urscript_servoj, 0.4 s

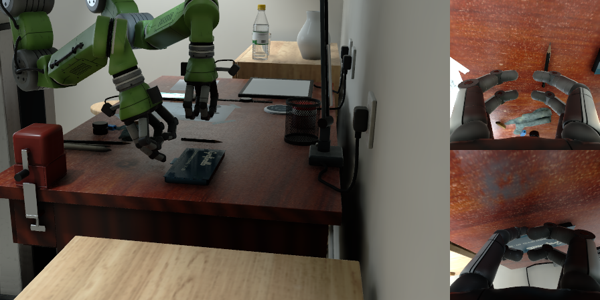R joints 35 -23 23 115 154 117 34, 397 -349 24, 39 0 -92, 23 97 9, 0, tips 0 0 147, 18 11 108, -18 12 108, -18 -12 108. L joints -41 6 41 63 125 141 -106, 430 -111 44, 0 0 -100, -5 -100 0, 21, tips 18 19 131, 18 -18 131, -18 -18 131, -18 18 131. Torso joints 648. Camera 705 -1431 376, -16 94 -29, 99 17 1
servoj([0.6050, -0.3957, 0.3979, 2.0013, 2.6796, 2.0418, 0.5864]) # right
rq_move(255) # right
set_thumb([0.000, 0.000, 0.147]) # right
set_index([0.018, 0.011, 0.108]) # right
set_middle([-0.018, 0.012, 0.108]) # right
set_ring([-0.018, -0.012, 0.108]) # right
servoj([-0.7238, 0.1060, 0.7082, 1.0975, 2.1888, 2.4576, -1.8471]) # left
rq_move(213) # left
set_thumb([0.018, 0.019, 0.131]) # left
set_index([0.018, -0.018, 0.131]) # left
set_middle([-0.018, -0.018, 0.131]) # left
set_ring([-0.018, 0.018, 0.131]) # left
set_torso([0.648])

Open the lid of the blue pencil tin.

servoj([0.6016, -0.3893, 0.3755, 1.9864, 2.7035, 1.9944, 0.6081]) # right
set_index([0.018, -0.018, 0.130]) # left
set_middle([-0.018, -0.018, 0.130]) # left
set_ring([-0.018, 0.018, 0.130]) # left
